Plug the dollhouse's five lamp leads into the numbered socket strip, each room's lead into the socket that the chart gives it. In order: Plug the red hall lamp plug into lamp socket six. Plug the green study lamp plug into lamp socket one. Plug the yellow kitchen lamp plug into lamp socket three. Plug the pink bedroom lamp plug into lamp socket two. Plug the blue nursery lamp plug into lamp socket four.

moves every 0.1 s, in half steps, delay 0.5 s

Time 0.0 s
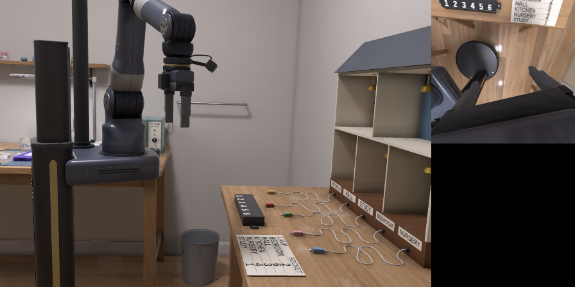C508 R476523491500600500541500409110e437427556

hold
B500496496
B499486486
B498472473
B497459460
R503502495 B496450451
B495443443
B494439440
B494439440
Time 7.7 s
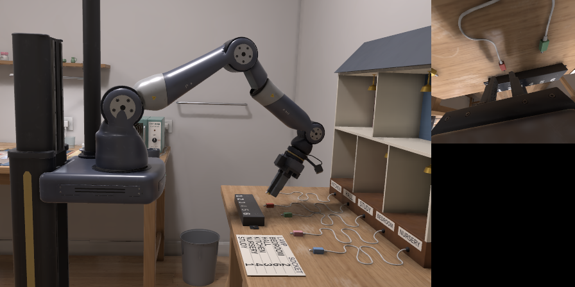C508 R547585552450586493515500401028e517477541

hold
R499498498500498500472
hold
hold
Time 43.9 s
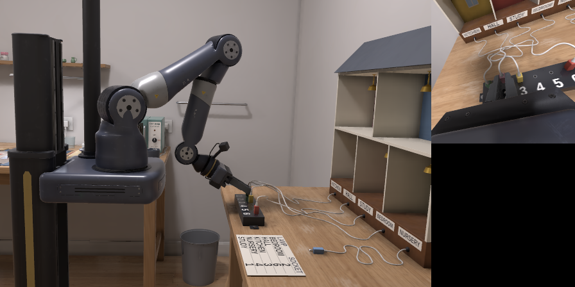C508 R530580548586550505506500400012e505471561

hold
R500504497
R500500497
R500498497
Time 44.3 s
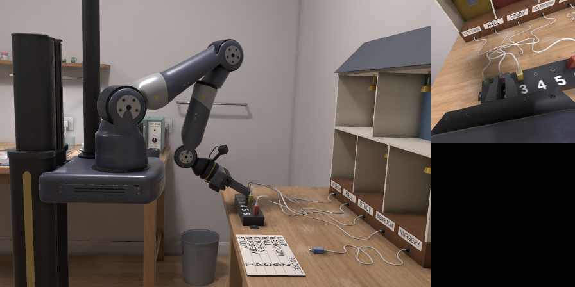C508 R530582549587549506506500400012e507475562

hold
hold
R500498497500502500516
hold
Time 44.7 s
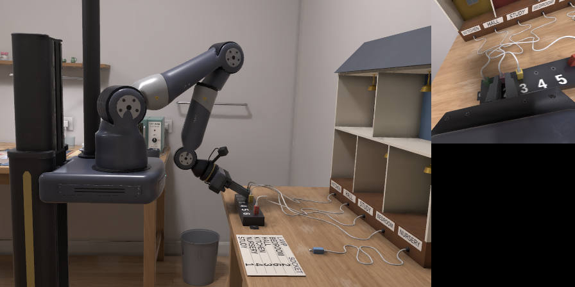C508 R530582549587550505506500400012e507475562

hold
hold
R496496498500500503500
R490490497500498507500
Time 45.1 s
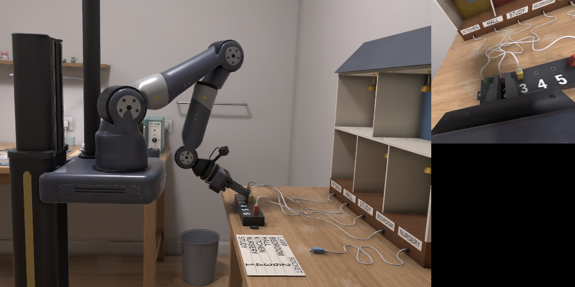C508 R530582549586550505506500400014e506475562

R486474491502500516500
R486454481500502527500
R494440462498502534500
R510436443498504537500
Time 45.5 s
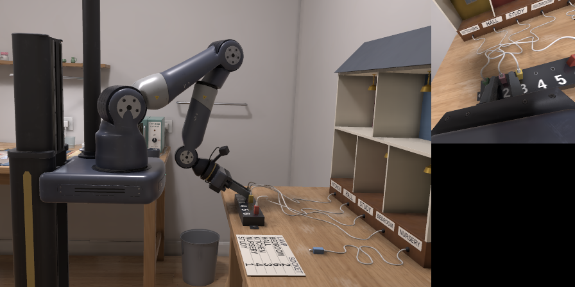C508 R530582548586551505506500400028e506474562

R526440428498504537500
R536450418498504537500
R533466428498504534500
R523480448499502526500
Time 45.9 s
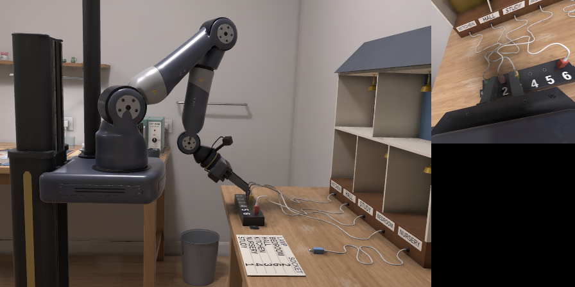C508 R528573544575566504505501400028e496452548

R515488464500500517500
R514494472502500513500
R516494468500502513500
R516494461498502514503
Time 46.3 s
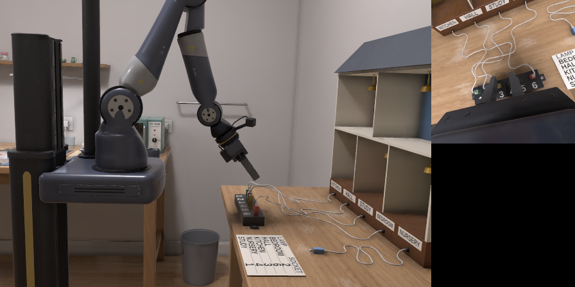C508 R534563528556583501502500400028e477433525

R526490441500502523500
R537490420501502532500
R543494410502502536500
R543500408502502539500
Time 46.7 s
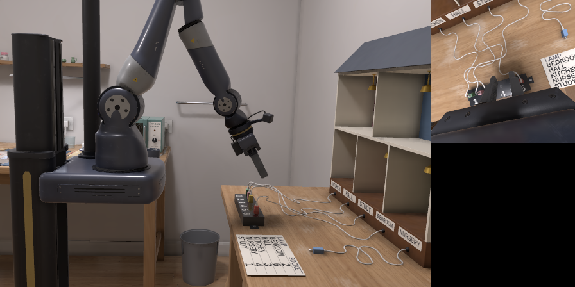C508 R538561521546589502502501400028e475432520

R544506405502502539500
R542512406500502537500
R540520410500502537500
R538528414500502537500
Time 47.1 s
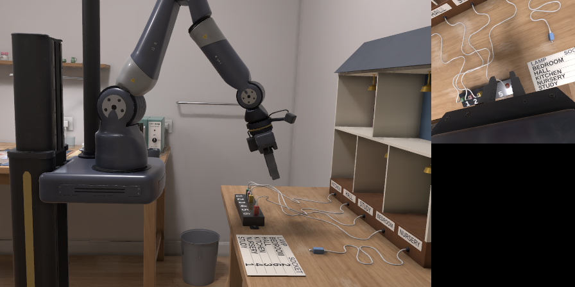C508 R545559506526596502500502400031e480434513

R536540415500502537500
R534550422499502536500
R526558438498502537500
R519564456498502537500
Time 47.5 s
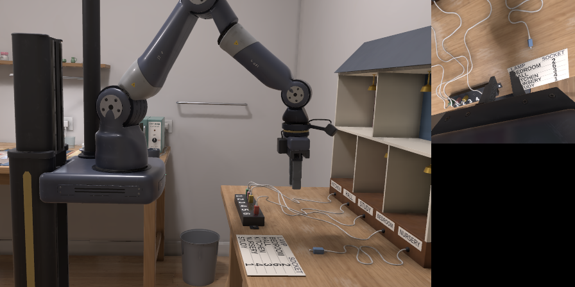C508 R555561486498600503498503400031e495447502

R511558472497502532500
R505546486498500527500
R502528496498500517500
R500516500498500507500
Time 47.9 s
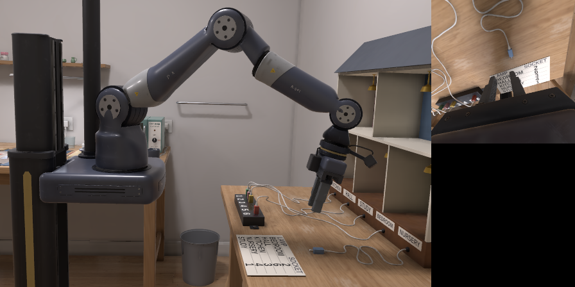C508 R562572469469595504496503400031e512472492

hold
R498502501
hold
hold
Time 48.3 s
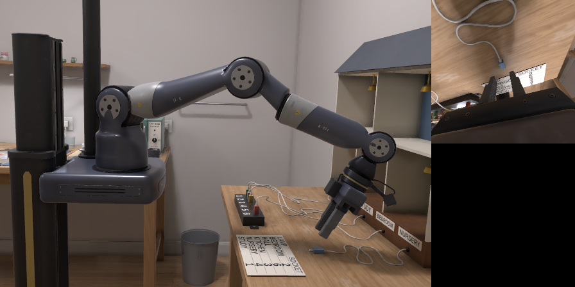C508 R564583465450587503494500400031e520496489

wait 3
R496498501
hold
R498498501
hold
hold
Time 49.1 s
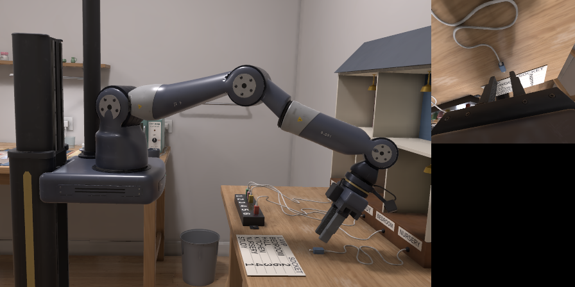C508 R564584465450587502495500400031e521497490

R497510500500498500497
R498522497
R498528497500498500500
R498528497500498500500
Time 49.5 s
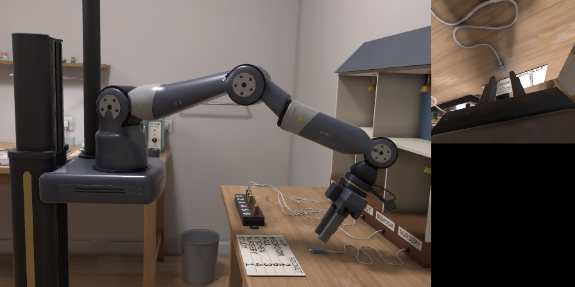C508 R564584465450587502495500400031e520497490

R497524500
R500516500
R498508501
hold
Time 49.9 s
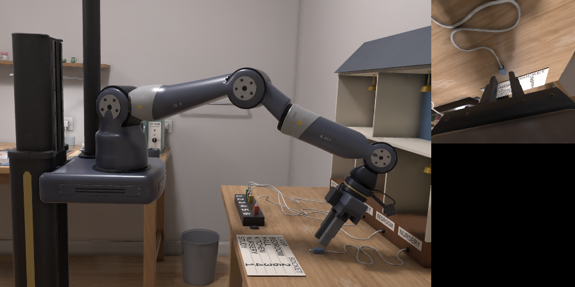C508 R563588465450587502496500400028e521500489

hold
R500498500500500500472
hold
hold
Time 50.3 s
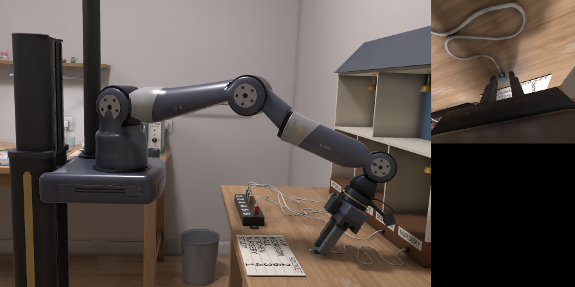C508 R563592464450586502496500400028e521503489

hold
hold
hold
hold
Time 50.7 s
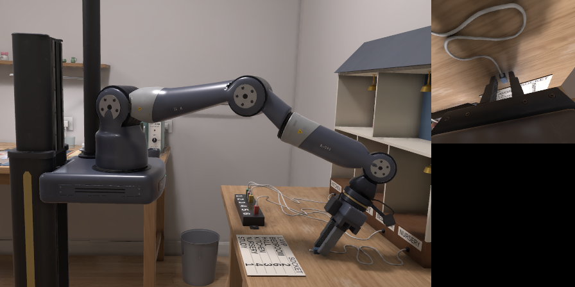C508 R563592464450586502496500400018e521504489

hold
R497490500501498494500
R498480501500498487500
R496460505498498477500
R491444512496498468500
R484426525497498462500
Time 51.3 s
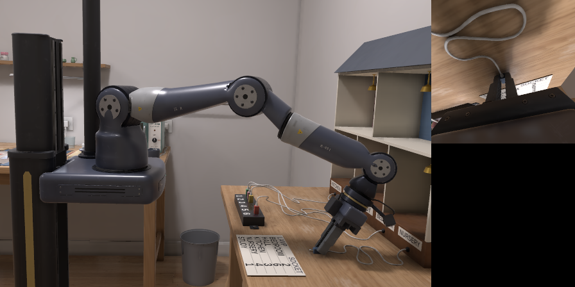C508 R564592464450586502496500400012e521504489

R478426537497496462500
R474428549497496462500
R469438558496498465500
R465448566496498465500
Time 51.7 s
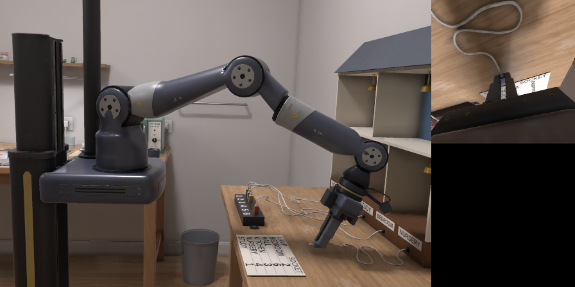C508 R563584466465594499498499400012e517483491

R460454570497498462500
R458464574498500461500
R458470577500500463500
R459480578501498464500
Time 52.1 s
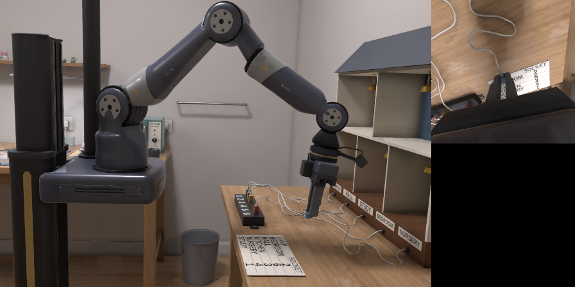C508 R558569476492600496500496400012e502455498

R459486578502498463500
R459494578504496462500
R460500577502496463500
R470504557502498473500
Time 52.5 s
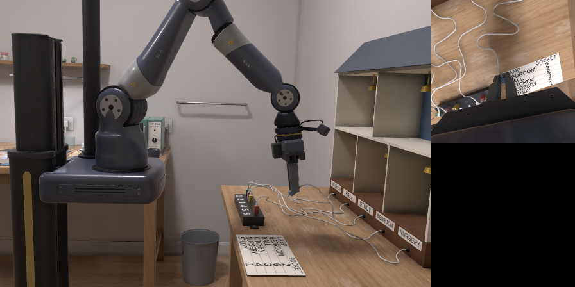C508 R550561492520598493499494400012e485438508

R479506546504498479500
R484508539505496484500
R483508538504496485500
R482514539504496482500
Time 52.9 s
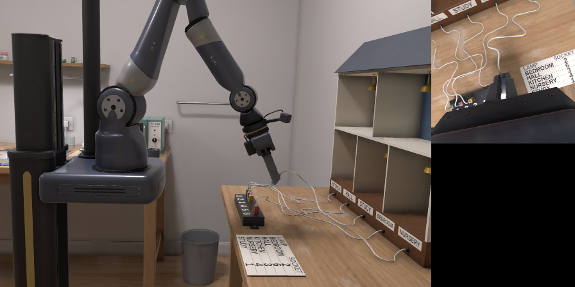C508 R541559508547588495499495400012e476432515

R474528549505496474500
R472540553506494465500
R476548545504494462500
R486546531502496463500
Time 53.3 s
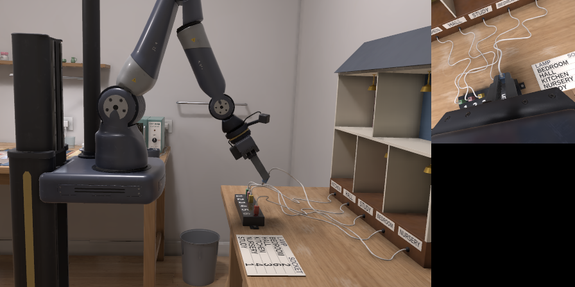C508 R537561517558581498501498400012e477433519

R492540516502496466500
R495532506501498472500
R498518501
R500508500501500494500
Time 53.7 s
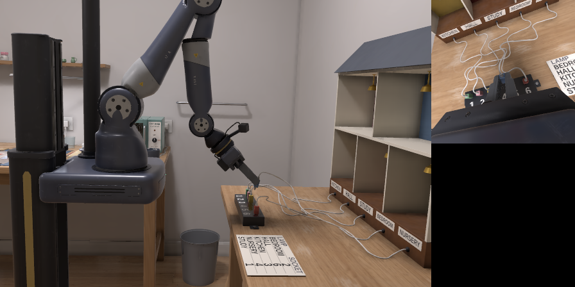C508 R532569528575566503504500400012e497447527

R499502498500500497500
hold
hold
hold
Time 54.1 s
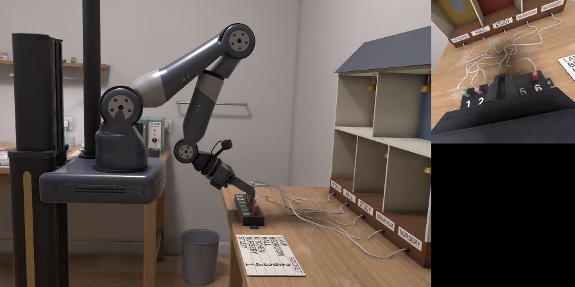C508 R530576530586551505506500400012e514469534

hold
R502500499
hold
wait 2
R499504498
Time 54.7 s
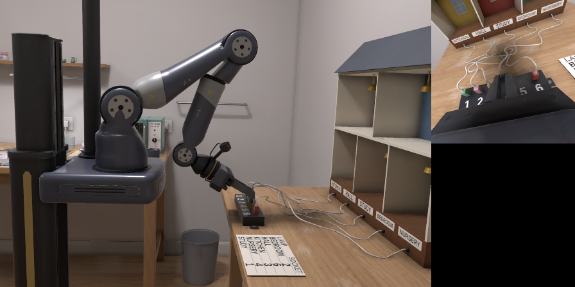C508 R530576530587550505506500400012e515471534

R500510500
R500514500
R500514500
R500514500
R499516498
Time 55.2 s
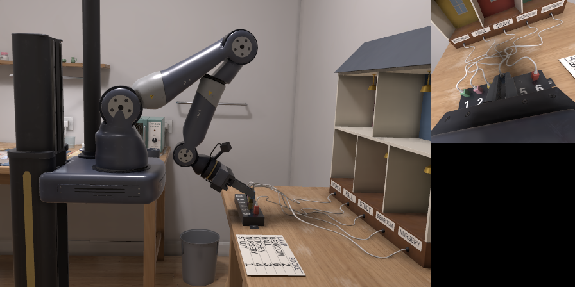C508 R531577530587550505506500400012e515471534

R499518498
R500518497
R500518497
hold
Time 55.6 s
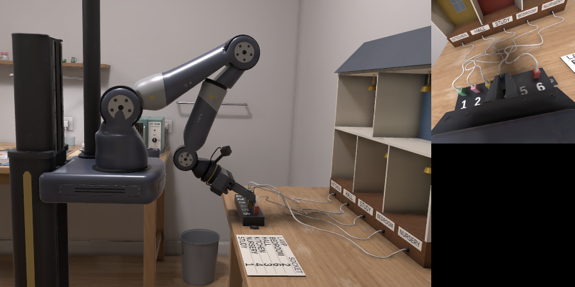C508 R531580531587550505506500400012e517475535

R500504497
R500498497
hold
hold
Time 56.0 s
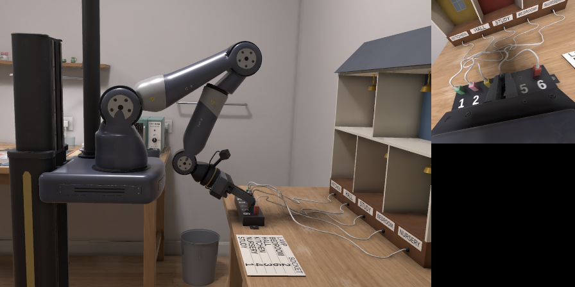C508 R531582531587549505506500400012e519479535

R500496497500500500516
hold
hold
hold
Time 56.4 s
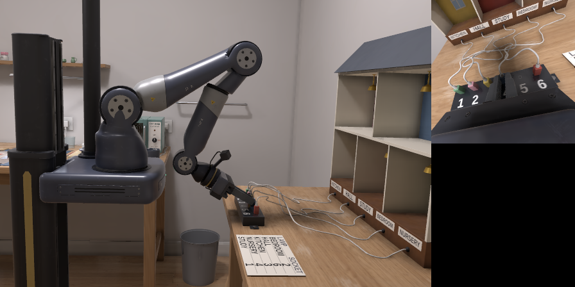C508 R531582531586550505506500400012e518478535

R497498500
R490488500
R482474499500500503500
R476456498498500511500
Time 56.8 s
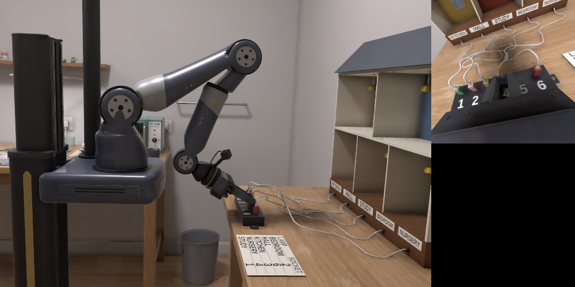C508 R531582530586550505506500400028e518477534

R478442497499500518506
R480436497500500523500
R483434498499500526515
R486438498499500526500
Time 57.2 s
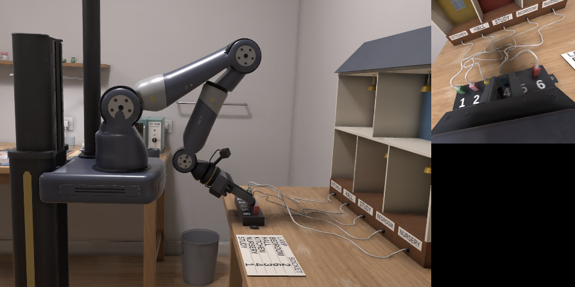C508 R529579530586551505506500400028e517474535

R489442498500500523508
R492452499499498516500
R494460499500498510500
R497478500
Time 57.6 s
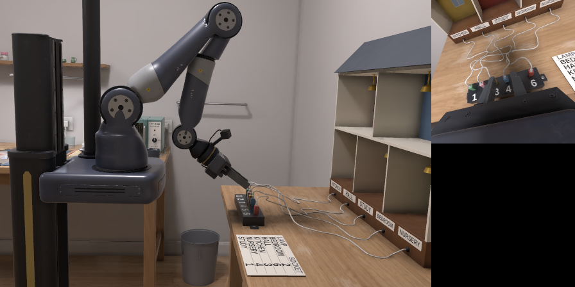C508 R525566530577564505506500400042e495446530

R499492498
hold
hold
hold
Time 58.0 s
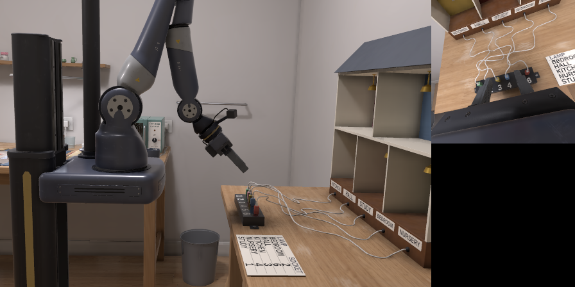C508 R523555530568573505507501400050e470429525

hold
hold
hold
hold
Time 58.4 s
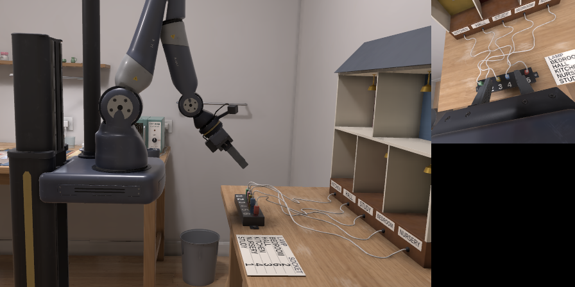C508 R523555530568573505507501400050e468429524

hold
hold
hold
hold
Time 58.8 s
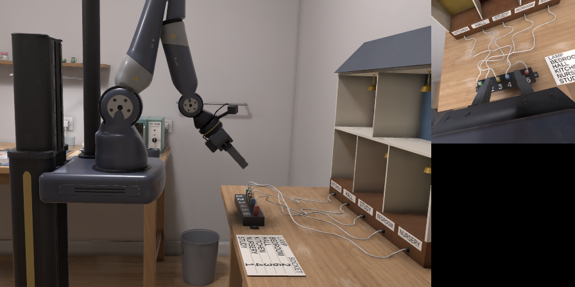C508 R523555530568573505507501400050e468429524

hold
hold
hold
hold
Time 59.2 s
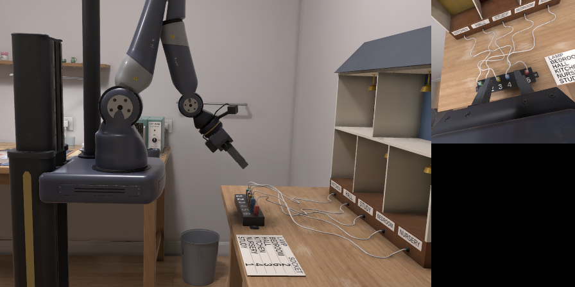C508 R523555530568573505507501400050e468429524

done
